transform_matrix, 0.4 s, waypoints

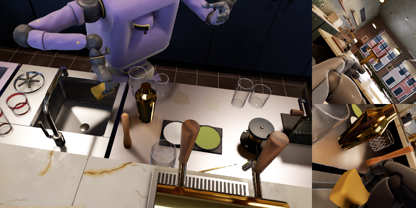R 407 -390 322, -6 -31 -95, 99 6 -8, 36, tips 16 14 106, 26 65 107, 7 65 107. L 536 84 596, -15 -98 11, -99 15 1, 83, tips 17 11 104, 26 -92 107, 7 -92 107. Camera 1187 -716 1212, -49 40 -77, 60 80 3
right matrix: -0.085 0.995 -0.058 0.407 0.947 0.063 -0.315 -0.390 -0.309 -0.082 -0.947 0.322; gripper: 0.036; thumb: 0.016 0.014 0.106; index: 0.026 0.065 0.107; middle: 0.007 0.065 0.107
left matrix: 0.024 -0.988 -0.150 0.536 0.109 0.152 -0.982 0.084 0.994 0.007 0.111 0.596; gripper: 0.083; thumb: 0.017 0.011 0.104; index: 0.026 -0.092 0.107; middle: 0.007 -0.092 0.107

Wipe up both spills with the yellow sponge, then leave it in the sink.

right matrix: -0.082 0.993 -0.080 0.387 0.949 0.054 -0.310 -0.436 -0.304 -0.101 -0.947 0.233; gripper: 0.021; thumb: 0.017 0.021 0.106; index: 0.026 0.061 0.106; middle: 0.007 0.062 0.106
left matrix: 0.024 -0.988 -0.150 0.536 0.109 0.152 -0.982 0.084 0.994 0.007 0.112 0.596
